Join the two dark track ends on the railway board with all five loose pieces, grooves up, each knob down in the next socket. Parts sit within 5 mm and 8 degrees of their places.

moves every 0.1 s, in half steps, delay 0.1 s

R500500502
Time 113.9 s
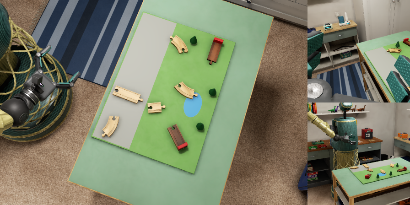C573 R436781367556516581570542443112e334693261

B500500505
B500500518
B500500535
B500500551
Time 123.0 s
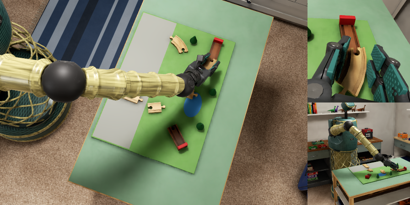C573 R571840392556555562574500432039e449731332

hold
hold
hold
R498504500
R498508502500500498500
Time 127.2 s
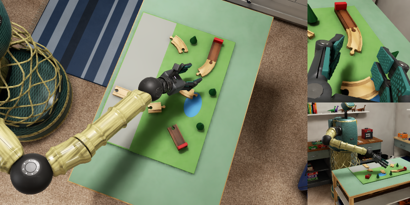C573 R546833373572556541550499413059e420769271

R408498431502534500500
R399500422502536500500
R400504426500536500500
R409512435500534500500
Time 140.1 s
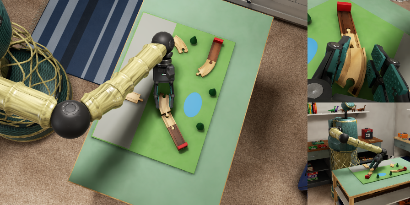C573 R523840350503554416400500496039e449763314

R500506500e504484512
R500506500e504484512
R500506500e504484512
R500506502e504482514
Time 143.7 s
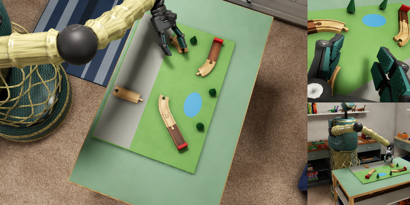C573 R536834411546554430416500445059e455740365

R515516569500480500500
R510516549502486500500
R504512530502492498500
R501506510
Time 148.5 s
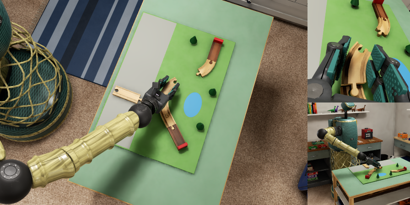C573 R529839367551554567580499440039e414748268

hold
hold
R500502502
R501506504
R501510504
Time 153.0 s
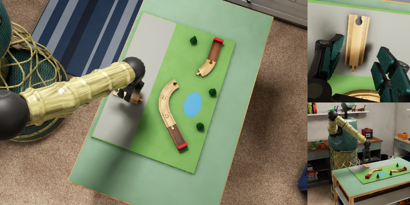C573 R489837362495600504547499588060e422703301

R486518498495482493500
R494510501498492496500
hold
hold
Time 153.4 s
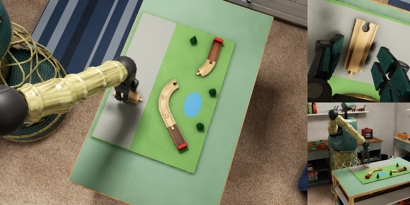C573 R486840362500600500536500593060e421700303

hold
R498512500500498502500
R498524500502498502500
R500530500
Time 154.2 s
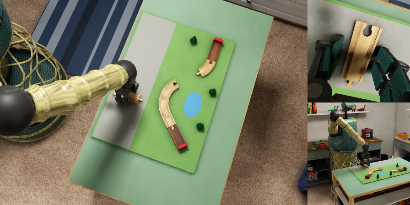C573 R486847362499600501536499593060e424704304

hold
R500500500500500500470
Re499504492
hold
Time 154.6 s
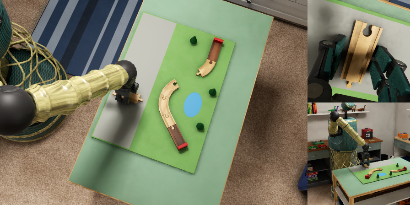C573 R486848362499600501536499593044e425704304

hold
hold
hold
R500486502
R502470502500502500500
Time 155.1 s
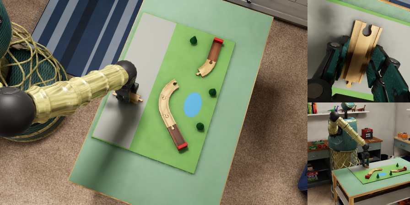C573 R486848362499600501536499593039e425705303

R513458506500514500500
R528458511500530500500e496482513
R548462516500552502500e508486529
R563470520500568502500e518490544
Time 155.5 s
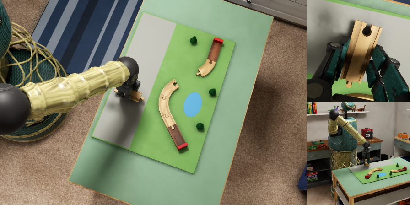C573 R490839363499600501550499587039e424700306

R576476522500578500500e526492557
R578484524500582500500e530496563
R580490524502584500500
R580494526502584500500
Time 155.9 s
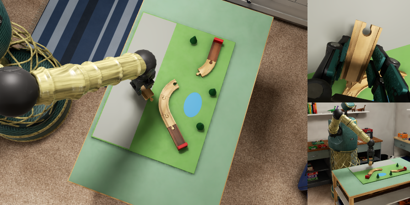C573 R504835367499600502586500551039e428699316

R582496526502584498500e534510572
R582498526500586498500e533516570
R580502524502586498500
R580506524502584498500
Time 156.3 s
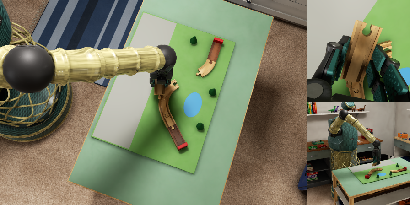C573 R522834372500600503600500490039e436702331

R580510524500584498500
R580514524500584498500e534540576
R571520521500576498500e531544565
R561524516500566498500e527542569
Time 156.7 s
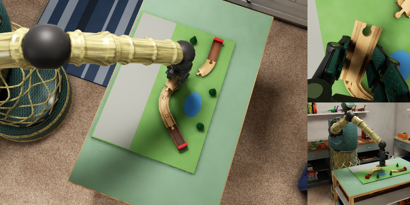C573 R541837377503600503570500428039e445712351

R546522512500550498500e519532568
R532520510500534498500e512526549
R515514504500516498500
R502514498
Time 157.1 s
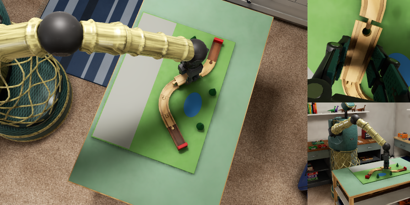C573 R550841380505600502542500409039e448718361

R498508498500500498500
hold
R500498502
hold
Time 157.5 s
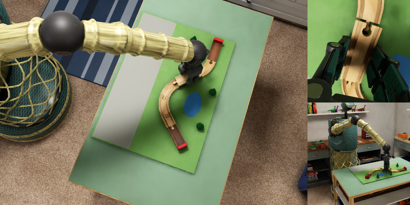C573 R550843380506600502542500409039e449718361

hold
hold
R502498502
R506500501
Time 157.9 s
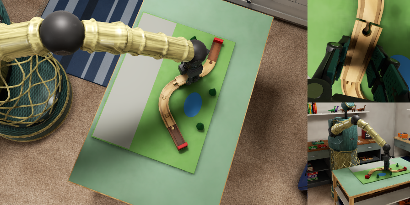C573 R550842380506600502542499409039e449718361

R504502501500498498500
hold
hold
hold
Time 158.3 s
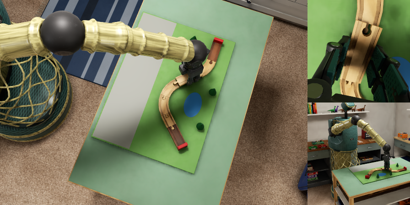C573 R551843380506600502543499410039e449718361

hold
R500498500
R500498500502500500500
R500502500
R498508500
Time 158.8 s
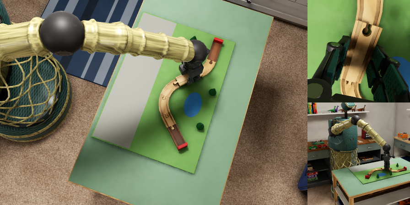C573 R551843380507600503543500410039e449718360

R498508500
R498506502
R498504502498500500500
R500504500496500502500
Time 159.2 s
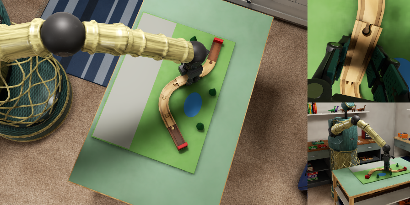C573 R551845380506600502543499410039e449719361

R500504500499500504500
R500504500499500504500
R500504500
R500502502498500502500
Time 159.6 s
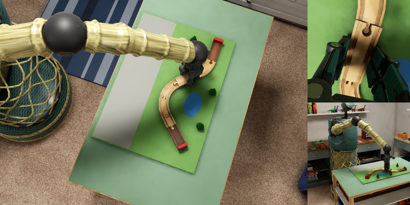C573 R551845380504600501543499410039e450721362

R500504502
R500506500498500502500
R500508500
R500506500
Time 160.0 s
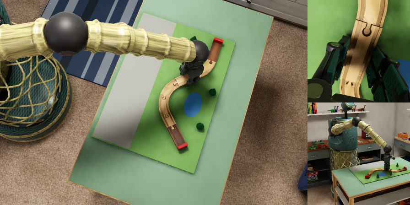C573 R551846380502600500543499410039e450722363

R500504500
hold
hold
hold
R500500500500500502515
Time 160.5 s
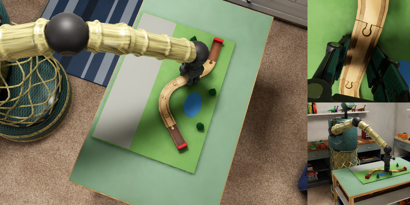C573 R551847380502600500543499410039e451723363

hold
hold
hold
R500490500
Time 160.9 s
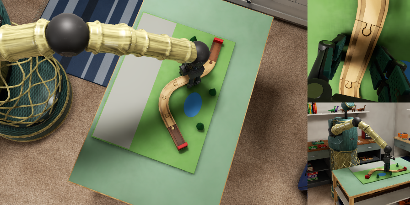C573 R551847380501600500543500410054e451724363

R500474500
R498454500
R494434501e481456494
R482420500500500500540e473438491
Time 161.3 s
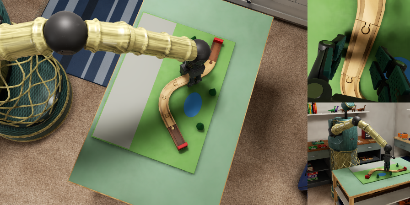C573 R551842380502600500543500410054e450720363

R466412498500500500540e463420491
R449414497500500500540e453410492
R437426496500500500525e448410505
R439444496e452424520
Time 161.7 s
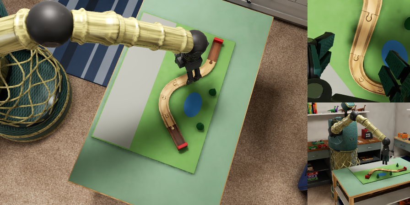C573 R542823379503600500543499410099e439699362

R451466496e466448517
R469484498e480472505
R488494498e494490499
hold
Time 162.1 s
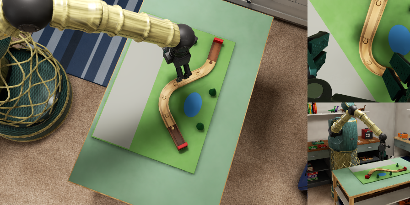C573 R534816379503600500543499410100e433691364

hold
hold
hold
hold
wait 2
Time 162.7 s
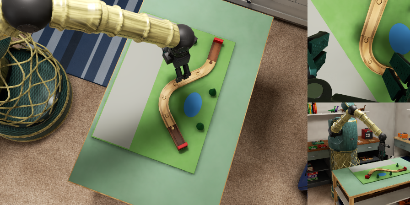C573 R534816379502600500543499410100e433691364

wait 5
R498500500
hold
hold
hold
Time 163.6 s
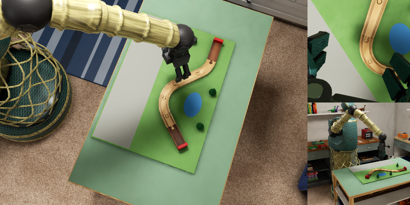C573 R533816379502600500543499410100e433691364

done
